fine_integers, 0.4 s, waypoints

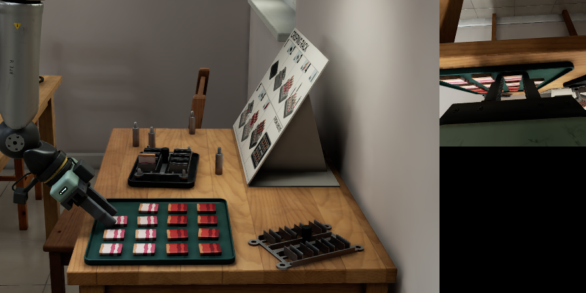R 465 -122 21, 70 4 -71, -5 100 0, 37. Base. Camera 600 -1338 564, 6 95 -31, 100 -5 2
46541,-12228,2068,-610,23579,253,3658,0,0,0

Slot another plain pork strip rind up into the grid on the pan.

46844,-11704,3927,-2206,24557,-440,3545,24,0,0
